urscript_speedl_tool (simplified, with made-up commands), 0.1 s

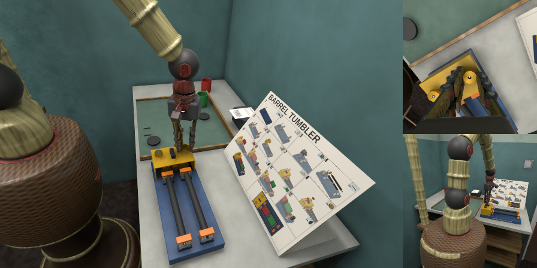R -34 484 548, 1 100 0, 98 -1 -18, 25. Base. Camera 604, 3 62 78, 100 -4 0

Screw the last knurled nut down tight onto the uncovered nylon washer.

speedl(in_tool([0.000, 0.000, 0.000, 0.00, 0.00, 2.00]), a=5)
rq_move(224)
set_base([0.000, 0.000, 0.00])
